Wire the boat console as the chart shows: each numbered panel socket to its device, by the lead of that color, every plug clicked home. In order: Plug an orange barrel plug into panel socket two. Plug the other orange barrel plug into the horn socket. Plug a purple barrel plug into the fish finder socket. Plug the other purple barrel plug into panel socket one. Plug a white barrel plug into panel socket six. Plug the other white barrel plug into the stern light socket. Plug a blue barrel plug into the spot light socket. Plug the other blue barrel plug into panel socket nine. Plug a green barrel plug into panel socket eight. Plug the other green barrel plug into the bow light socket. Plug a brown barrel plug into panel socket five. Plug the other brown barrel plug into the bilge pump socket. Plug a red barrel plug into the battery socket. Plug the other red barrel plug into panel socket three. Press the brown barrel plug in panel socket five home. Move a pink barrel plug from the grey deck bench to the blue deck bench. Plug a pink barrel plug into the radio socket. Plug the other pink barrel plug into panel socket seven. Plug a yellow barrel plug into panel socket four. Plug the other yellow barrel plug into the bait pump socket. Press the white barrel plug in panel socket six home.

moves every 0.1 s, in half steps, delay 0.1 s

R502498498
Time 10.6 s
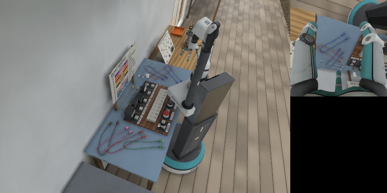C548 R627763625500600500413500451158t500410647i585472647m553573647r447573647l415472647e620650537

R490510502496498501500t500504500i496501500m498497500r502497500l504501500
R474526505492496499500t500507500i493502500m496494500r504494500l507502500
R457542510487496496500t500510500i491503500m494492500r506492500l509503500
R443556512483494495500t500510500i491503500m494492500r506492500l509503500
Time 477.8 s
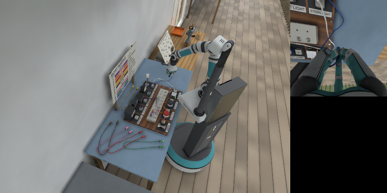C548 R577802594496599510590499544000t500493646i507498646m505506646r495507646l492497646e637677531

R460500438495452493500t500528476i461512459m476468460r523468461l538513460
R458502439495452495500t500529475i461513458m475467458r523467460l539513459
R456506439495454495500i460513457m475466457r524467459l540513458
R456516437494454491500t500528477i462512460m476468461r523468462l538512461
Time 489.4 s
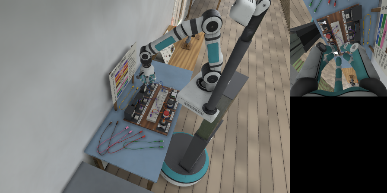C548 R515727488512599504502496600027t500478647i521493647m513517647r487518646l479493647e591606477

B485545552
R504498501 B485542549
B486539545
B488536540
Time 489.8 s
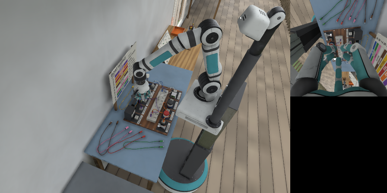C548 R506727449511599506486496599027t500478647i521493647m513517647r487518646l479493647e583606451

B490532535
B492526530
B494520524
B495515518
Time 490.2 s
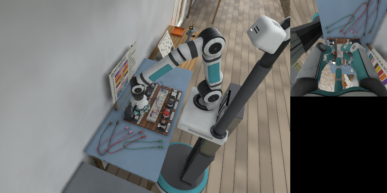C548 R503727419510599507474496596027t500478647i521493647m513517647r487518646l479493647e580606429

B497509511
hold
hold
R503502504500498498500
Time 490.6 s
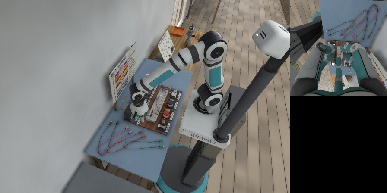C548 R504727412510599508471496596027t500478647i521493647m513517647r487518646l479493647e579606426

R509524502499488492500
R515548505499476486500
R518564511496466480500
R521572513494458477500
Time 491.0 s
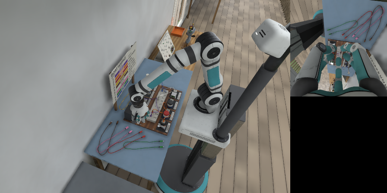C548 R505732414515599508462498593027t500478647i521493647m513517647r487518646l479493647e574608425

R523572514492456477500
R523568512490456477500
R523566512488456478500
R523564512486456480500
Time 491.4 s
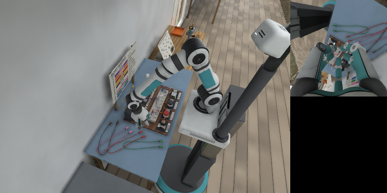C548 R510748416530595510435512575027t500478647i521493647m513517647r487518646l479493647e560615423

R520562511482456481500
R520560511482456481500
R520560511480456481500
R520558511478458482500
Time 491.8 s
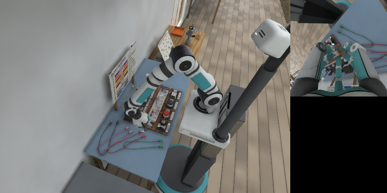C548 R515764419543590511417534543027t500478647i521493647m513517647r487518646l479493647e545626422

R520558511479458484500
R520558511477458484500
R520556511475460484500
R520556511473460485500
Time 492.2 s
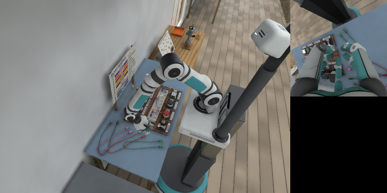C548 R518776421550586511414549512027t500478647i521493647m513517647r487518646l479493647e538634421

R518558511473460485500
R520560511473460485500
R520560511471462485500
R520560511469462487500
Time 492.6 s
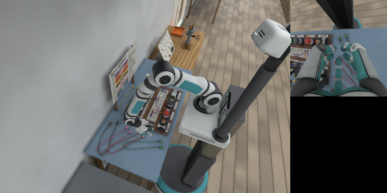C548 R522789423558581510423559475027t500478647i521493647m513517647r487518646l479493647e529646422

R520560511467462488500
R522562510467464488500
R522564510467464488500
R523566512465464488500
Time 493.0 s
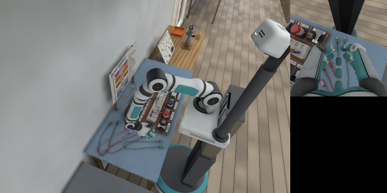C548 R526803425564576508441556441027t500478647i521493647m513517647r487518646l479493647e522660423

R523570512464464490500
R525574512464466490500
R525574514466468492500
R523572514468472494500
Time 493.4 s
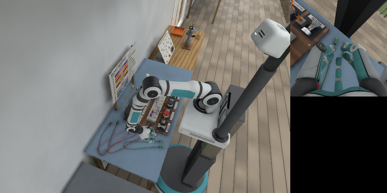C548 R531819427569572506466540415027t500478647i521493647m513517647r487518646l479493647e518676425

R520562511475478494500
R518548507481486497500
R511524504490492500500
R505506503
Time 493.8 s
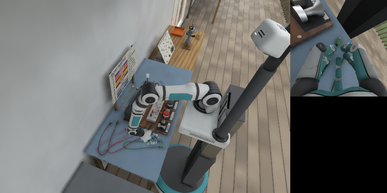C548 R535833429572569504483524404027t500478647i521493647m513517647r487518646l479493647e517691428

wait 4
R502498500
hold
R502498500
hold
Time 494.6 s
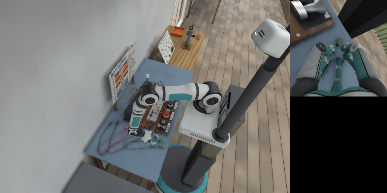C548 R535834429572569504484522404027t500478647i521493647m513517647r487518646l479493647e517692428

hold
R523504504t500499500i501500500m501501500r499501500l499500500
R544508508t500498500
R542510509
R532510506m501501500l499500500
